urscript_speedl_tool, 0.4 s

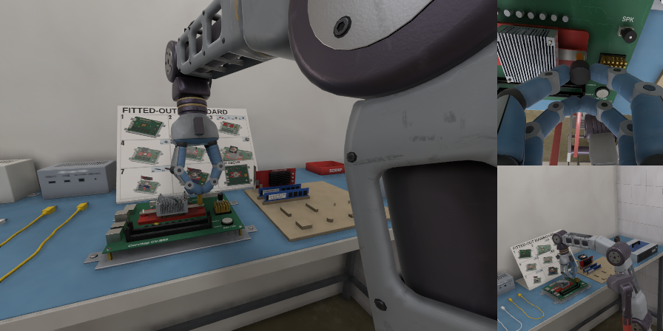R -100 132 387, 9 98 -18, 90 0 43, 16, tips 18 -16 147, 18 17 146, -18 6 143, -18 -6 143. Base. Head -19 12. Camera 214, 0 22 98, 100 0 0

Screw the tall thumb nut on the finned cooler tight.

speedl(in_tool([0.014, -0.032, -0.002, 0.45, 0.01, 2.18]), a=5)
rq_move(252)
set_thumb([-0.001, -0.005, 0.004])
set_index([0.000, 0.005, 0.003])
set_middle([0.000, 0.007, 0.003])
set_ring([0.000, -0.005, 0.003])
set_base([0.000, 0.000, 0.000])
set_head([0.00, 0.00])
